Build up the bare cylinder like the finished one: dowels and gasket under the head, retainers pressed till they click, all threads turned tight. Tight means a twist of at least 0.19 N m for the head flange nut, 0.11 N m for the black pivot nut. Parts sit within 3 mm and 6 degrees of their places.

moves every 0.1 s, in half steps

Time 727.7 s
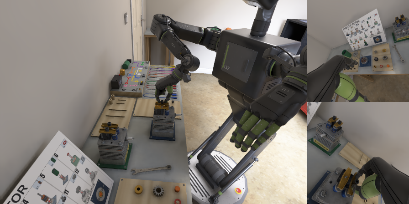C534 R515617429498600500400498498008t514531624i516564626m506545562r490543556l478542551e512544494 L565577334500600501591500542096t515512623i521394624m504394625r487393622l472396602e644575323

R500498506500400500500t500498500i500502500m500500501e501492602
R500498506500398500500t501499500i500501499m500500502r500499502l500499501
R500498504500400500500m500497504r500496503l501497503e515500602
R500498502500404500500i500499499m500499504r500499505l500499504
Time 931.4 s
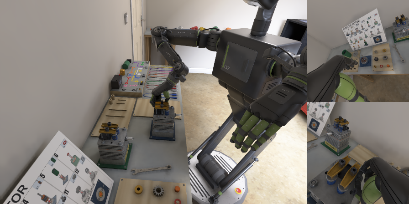C534 R512633436499596473401496488000t517537606i518561609m506544564r490541557l478540552e512564522 L565577334500600501591500542096t515512623i521394624m504394625r487393622l472396602e644575323

hold
hold
R500500510t503515491i503481489
R500500506t499500500i499500500m500499501r500499500
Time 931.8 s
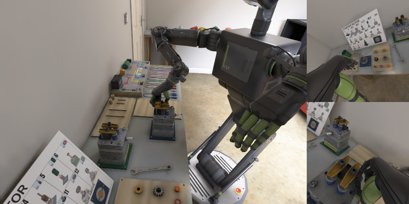C534 R512633436499596473401496488001t517537606i519561609m506545563r490542556l478541551e512564522 L565577334500600501591500542096t515512623i521394624m504394625r487393622l472396602e644575323

R500500504t500498500i500502500
R500502504t500495501i500505500
Rt500493501i499505499m500500503r500499502l500499502
Ri499504498m500500506r500500504l501497503
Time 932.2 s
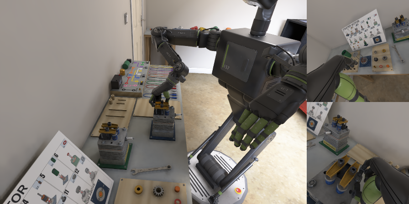C534 R512633437499596473401496489008t517531607i518566609m506544565r490540558l478541552e512564521 L565577335500600501591500542096t515512623i521394624m504394625r487393622l472396602e644575323

Rt501497500i500500499m500500506r500499506l501498505
Rm500500506r500499506l501499505
Ri500498500m500500505r500500505l500500504
Rr500500502l500500502
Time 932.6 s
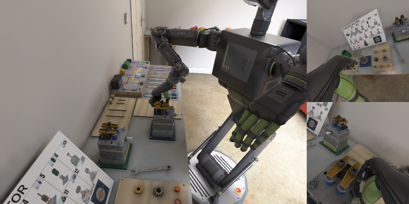C534 R512633436499596473401496489010t517529607i518565608m506543573r491540564l479539558e512564521 L565577334500600501591500542096t515512623i521394624m504394625r487393622l472396602e644575323

Rr500500502l500500502
hold
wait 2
R502494502
R502480502
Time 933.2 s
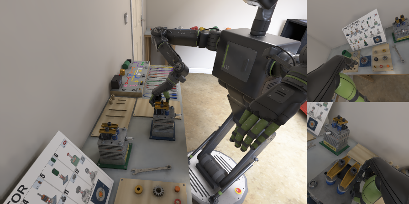C534 R512632436499596473401496489010t518530607i518565608m506543574r491540566l479539559e512564521 L565577334500600501591500542096t515512623i521394624m504394625r487393622l472396602e644575323

R500464502e500474508
R500446504e502460510
R502430502500498500500
R508420494504486504500
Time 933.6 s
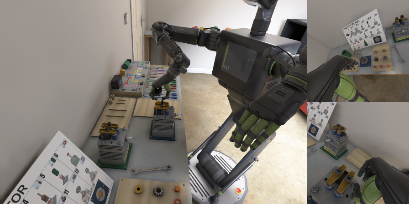C534 R512620436499596474401496487010t518530607i518565608m506543574r491540566l479539559e512557522 L565577334500600501591500542096t515512623i521394624m504394625r487393622l472396602e644575323

R511422484510472510500
R519458473517456515500e500460486
R523494465521442521500e497474470
R525514463523436523500e495486466
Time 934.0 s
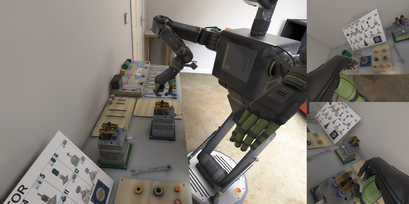C534 R516613430493599486413487452010t518530607i518565608m506543574r491540566l479539559e513549519 L565577334500600501591500542096t515512623i521394624m504394625r487393622l472396602e644575323

R527518465523436523500e495490464
R527518465523436523500e497486458
R527518465523438523500
R527518465523436523500
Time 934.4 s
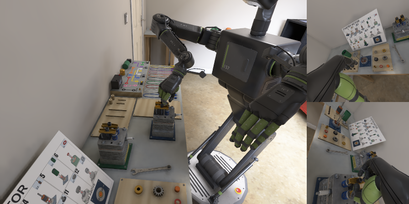C534 R521618422479598498449487415010t518530607i518565608m506543574r491540566l479539559e512546510 L565577334500600501591500542096t515512623i521394624m504394625r487393622l472396602e644575323

R527518467523438521500
R525524469521444519500e500482452
R521530475517452517500e501486456
R512534488510472510500e497510470
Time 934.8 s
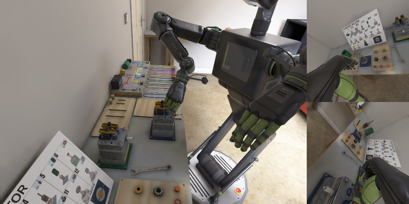C534 R526624416466594501487496401010t518530607i518565608m506543574r491540566l479539559e512542500 L565577334500600501591500542096t515512623i521394624m504394625r487393622l472396602e644575323

R504534498e494526486
R502522504498498500500e496520496
R502508504498500500500e498508500
hold
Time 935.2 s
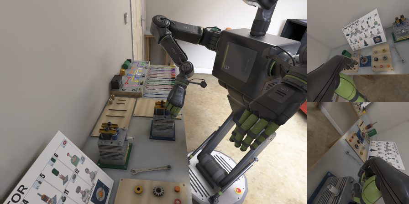C534 R526628415466594501488496401010t518530607i518565608m506543574r491540566l479539559e511546498 L565577335500600501591500542096t515512623i521394624m504394625r487393622l472396602e644575323

hold
R500504502
R500512504
R500516504
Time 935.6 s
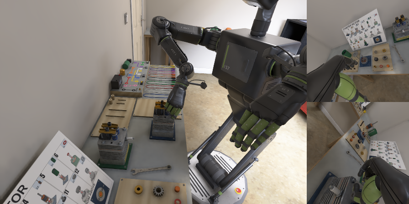C534 R526630415466594501488496401010t518530607i518565608m506543574r491540566l479539559e511547498 L565577334500600501591500542096t515512623i521394624m504394625r487393622l472396602e644575323

R500514502
R500512502
R500510502
hold
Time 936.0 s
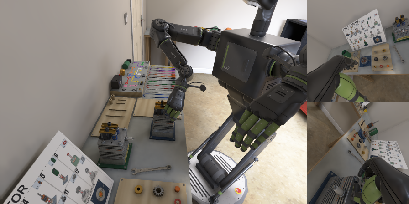C534 R526633415466594501488496401010t518530607i518565608m506543574r491540566l479539559e510550498 L565577334500600501591500542096t515512623i521394624m504394625r487393622l472396602e644575323

hold
hold
R504498504t500505500i501495500
hold
R504498502i500495500
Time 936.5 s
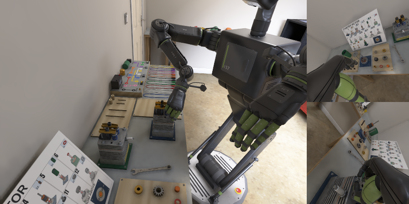C534 R526633415466594501488496401005t518533607i518561608m506543574r491540566l479539559e510551498 L565577334500600501591500542096t515512623i521394624m504394625r487393622l472396602e644575323

Ri500495500
Rt500501500i500500499
Rt500502497i501494496
Rt502515490i504483488m500500498r499501498l500501498
Rt504525482i506475481m500500497r500500497l501500497
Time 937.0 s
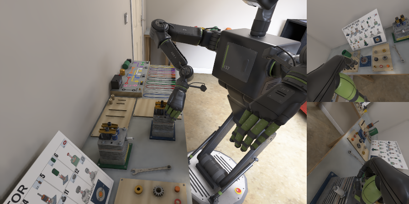C534 R526633415466594501488496401002t518535605i518559607m506543573r490540565l479539558e510551497 L565577334500600501591500542096t515512623i521394624m504394625r487393622l472396602e644575323

Rt505527480i507473478m500500497l501500497
Rt505528479i507472477m500500497r500500497l501501498
R500498504500506500500t504529479m500500497r500500497l500500498
R498500504500514500500i507471476m500500497l500500498
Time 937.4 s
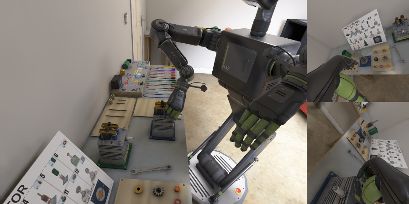C534 R526632415466594502485496401001t517536606i518559608m506543569r490540561l479540555e510551497 L565577334500600501591500542096t515512623i521394624m504394625r487393622l472396602e644575323

R496500504500518500500t505528478m500500497r500500497l500500498
R494500506500518500500
R492500506500518500500m500500497r500501497l500501498
R490500508500518500500
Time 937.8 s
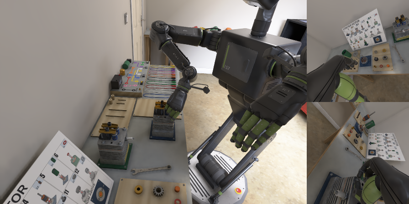C534 R526632415467594506473497404000t517536606i519559608m506544565r491540558l479540553e510552494 L566577334500600501591500542096t515512623i521394624m504394625r487393622l472396602e644575323

R488500508500520502500
R488500510500520502500m500501498r499501499l500501499e501502484
Re502496490
hold
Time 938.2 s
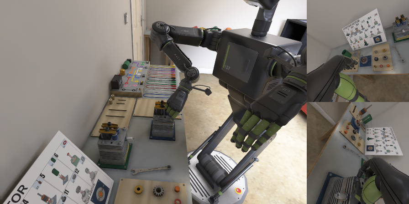C534 R526632415467594509465496407001t517536606i519560608m506544563r490541557l478541552e510553492 L566577334500600501591500542096t515512623i521394624m504394625r487393622l472396602e644575323

Rm500501499r500501499l500501499
hold
R488500510500506500500
R488500510500512502500r500502499
R486500510500518502500
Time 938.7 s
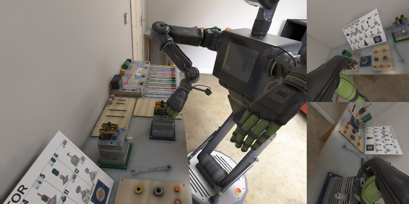C534 R526632416467594510462496407001t517536606i519560608m506545562r490542556l478542551e510553491 L566577334500600501591500542096t515512623i521394624m504394625r487393622l472396602e643575323

hold
hold
R490500508t504522484i504476483
R494500506t501508496i501490496
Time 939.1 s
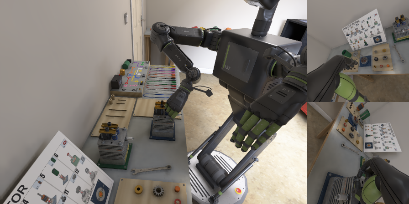C534 R526632416468594511458496409001t517536606i519560608m506545562r490543556l478542551e510553490 L566577334500600501591500542096t515512623i521394624m504394625r487393622l472396602e643575323

R496500504t500499500i500501500
R498500504500504500500t500497500i500503500
Rt500494501i500506500
Rt500493501i499506500m500499505r500498504l500498503
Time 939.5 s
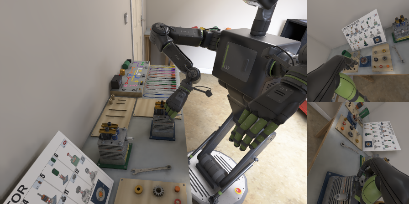C534 R526633416468594512456497410006t517533606i519562608m506545562r490543556l478542551e510553489 L565577335500600501591500542096t515512623i521394624m504394625r487393622l472396602e643575323

Rt500495500i498503500m500498507r500499503l500499503
Rt500498500m500499508r500498507l501498505
Ri499499500m500500506r500499504l500499502
Rm500500505l501498504
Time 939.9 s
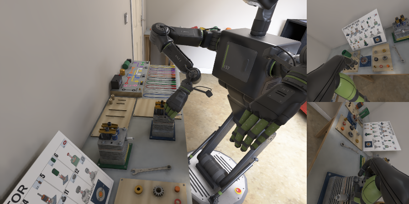C534 R526633416468594512456497410011t517529607i517565608m506544571r490541562l478540555e510554489 L565577334500600501591500542096t515512623i521394624m504394625r487393622l472396602e644575323

Rr500500502
Re494530514
Rr500500502l500500502e493566526
R500500504r500500502e495576530
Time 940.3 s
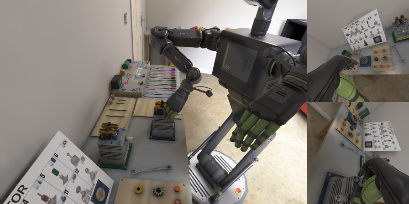C534 R526632416468594512456496410011t517529607i517565608m506543574r490541564l479539558e509560492 L565577334500600501591500542096t515512623i521394624m504394625r487393622l472396602e644575323

Re499578530
Rr500499501e505580526
Rr500499501e509576522
R502500502e513574518
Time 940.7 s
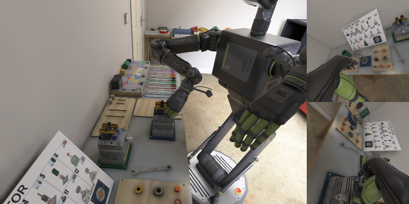C534 R526633416468594512456496410011t517529607i517565608m506543574r490540566l478539559e510577497 L565577334500600501591500542096t515512623i521394624m504394625r487393622l472396602e644575323

Re519576515
Re522576513
Re526572509
R502500502500498500500e530572507
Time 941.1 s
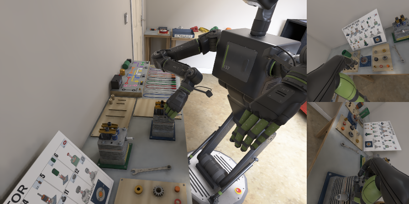C534 R526633416468594512456496410011t517529607i517565608m506543574r490540566l478539559e515593500 L565577334500600501591500542096t515512623i521394624m504394625r487393622l472396602e644575323

Re526556503
hold
hold
R500498502
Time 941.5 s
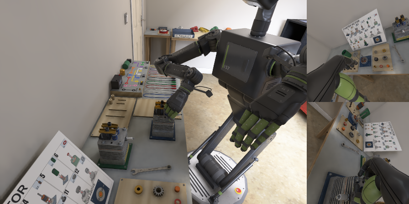C534 R526633416468594512457496410011t517529607i517565608m506543574r490540566l478539559e518600501 L565577334500600501591500542096t515512623i521394624m504394625r487393622l472396602e644575323

R500490502
R500474504
R502456504500498500500
R502440506500494502500
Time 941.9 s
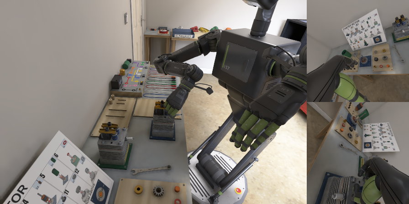C534 R526628416468594511457496410011t517529607i517565608m506543574r490540566l478539559e517598500 L565577334500600501591500542096t515512623i521394624m504394625r487393622l472396602e644575323

R502448512500478502500
R505470524500454502500
R505486534498436502500
R503494538498430502500
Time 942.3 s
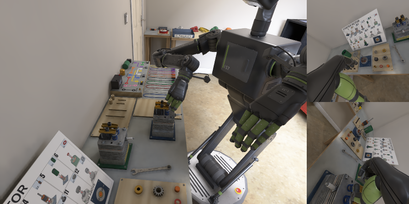C534 R526620419464593501486496401011t517529607i517565608m506543574r490540566l478539559e515592512 L565577334500600501591500542096t515512623i521394624m504394625r487393622l472396602e644575323

R503496536500428502500
R505496534500428502500
R503496532498430502500
R501496532498432502500
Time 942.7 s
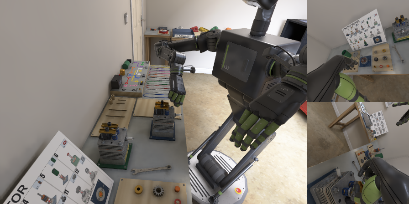C534 R527620426466592482539496408011t517529607i517565608m506543574r490540566l478539559e518584530 L565577335500600501591500542096t515512623i521394624m504394625r487393622l472396602e644575323

R501494532498430502500
R501494532498430502500
R501504530498436502500
R501522524498446502500
